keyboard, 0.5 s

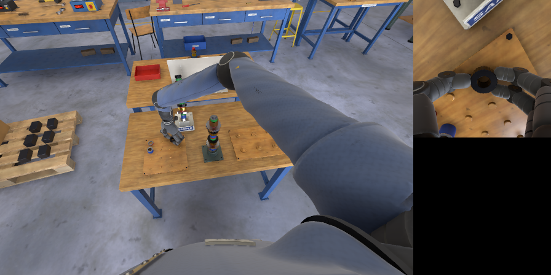R -222 927 684, -1 100 1, 86 1 -51, 31, tips 0 -27 157, 15 27 159, -15 26 159. Base. Head -11 52. Camera 931, 0 80 61, 100 0 0

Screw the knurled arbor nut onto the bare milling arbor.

> d1 r14 q1 x15 thumb 0 -4 3 index 0 3 2 middle 0 1 2
